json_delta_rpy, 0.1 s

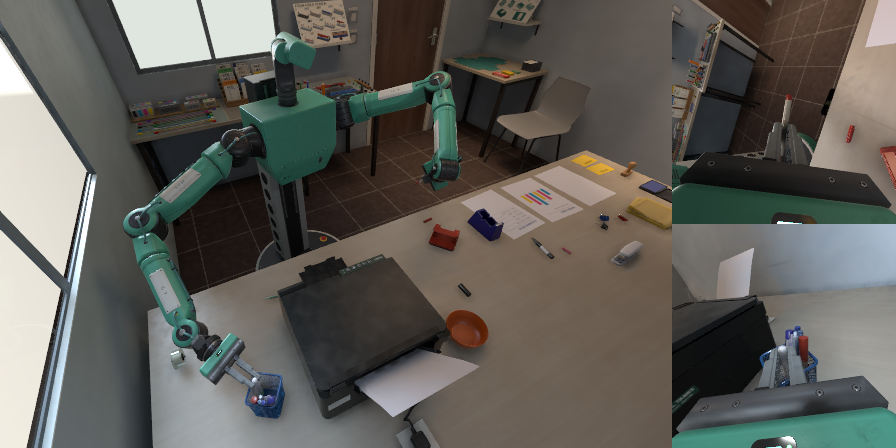R 734 -558 127, 90 39 -22, 38 -92 -5, 12. L 483 366 213, -64 42 -65, 71 0 -70, 8. Base. Camera 1121 -571 927, -60 44 -67, 61 80 -2

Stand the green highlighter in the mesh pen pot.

{"right": {"position": {"x": 2.3, "y": -0.9, "z": -3.5}, "rotation": {"roll": 0.0, "pitch": 0.8, "yaw": 0.0}, "grip": 0.09}, "left": {"grip": 0.07}}
